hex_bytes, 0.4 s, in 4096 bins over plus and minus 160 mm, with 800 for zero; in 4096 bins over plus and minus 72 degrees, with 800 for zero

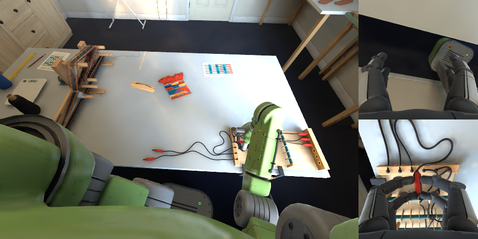R 309 673 267, 0 100 0, 5 0 100, 8, tips 18 -13 130, 18 11 131, -18 11 131, -18 -8 131. L -469 649 109, 0 100 0, 99 0 15, 126, tips 18 74 147, 18 -74 147, -18 -74 147, -18 74 147. Base. Camera 1469, 0 86 51, 100 0 0

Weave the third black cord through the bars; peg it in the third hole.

82D8068007FF7F97C2FFF800800800800800800800800800800800800800800800800800800000800800800800800800800800800800800800800800800
